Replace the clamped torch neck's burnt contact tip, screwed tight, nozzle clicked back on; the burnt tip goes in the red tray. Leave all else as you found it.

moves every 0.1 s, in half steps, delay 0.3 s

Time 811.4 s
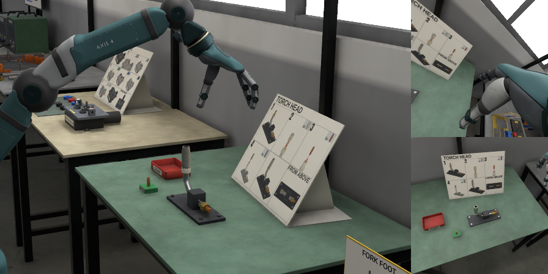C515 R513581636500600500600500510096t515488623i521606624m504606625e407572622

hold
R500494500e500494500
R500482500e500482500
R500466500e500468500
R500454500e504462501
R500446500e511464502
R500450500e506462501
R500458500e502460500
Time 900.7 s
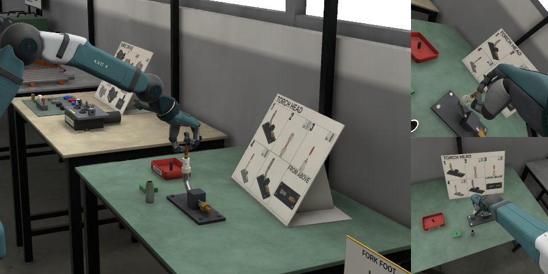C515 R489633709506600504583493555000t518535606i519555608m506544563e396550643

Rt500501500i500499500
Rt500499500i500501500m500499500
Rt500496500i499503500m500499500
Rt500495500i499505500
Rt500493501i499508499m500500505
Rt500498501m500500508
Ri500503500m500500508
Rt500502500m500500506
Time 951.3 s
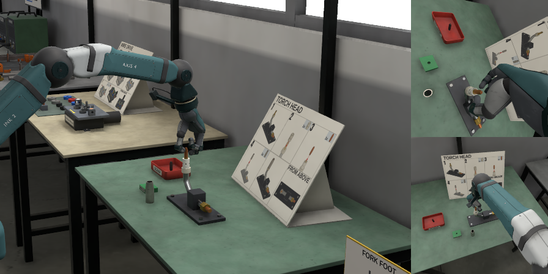C515 R489635708483592465559538571011t517529607i517565608m507543574e410564653

R500500500498488498500
hold
hold
hold
Rt501504500i501495500
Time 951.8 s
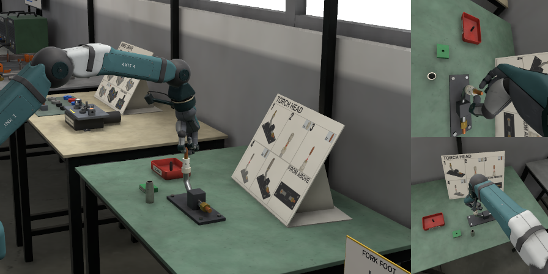C515 R489635708500590456537541584011t517529607i517565608m507543574e410565654

R498498502
Rt500504500i500495500
R500500500i501495500
Rt500497499i501495500
Rt500497499i501495500
Rt500503498i500496498
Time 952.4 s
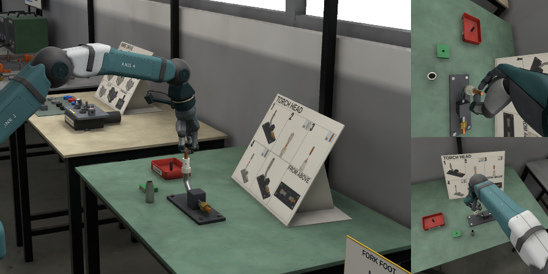C515 R489635708500590456537541584005t518532607i518561608m507543574e410565654

R500500498500504502500t501514494i502489492m500500498
R500500498503524505500t502521490i504482487m500500497
R502500498506546511500t503521488i505480485m500500497
R501500496507556513500t503522487i505478484m500500497
R501500496508556511500m500500497
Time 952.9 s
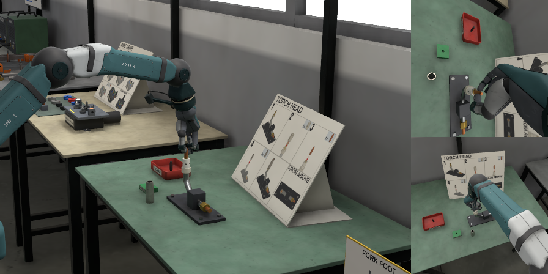C515 R489635708499590457538541583003t518532606i519557608m507543573e410565655

R503500495508556511500m500500497
R501500494508556509500m500500497
R501502494510556508500
R500502492510556508500m500500497
R500502492511558506500
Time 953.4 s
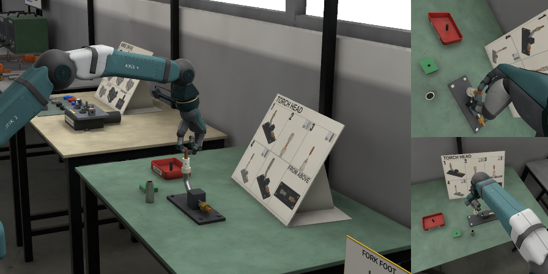C515 R488635709472592471569540560002t516534606i518557608m507543568e412566654

R498502492513558505500
R498502492513558505500m500501498
R496502493513554505500
R497502495509534502500
Rt508522486i505479486m500501499
